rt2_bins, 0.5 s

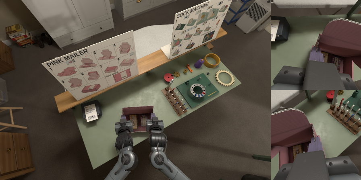R 360 -110 157, 70 -3 -72, -5 -100 0, 2. L 349 75 155, 68 11 -72, 17 -99 0, 2. Base. Head 0 68. Camera 217 0 944, 38 0 -93, 0 -100 0

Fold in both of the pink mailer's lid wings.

0 103 126 111 132 57 126 255 103 126 110 132 57 128 255 128 128 128 128 128
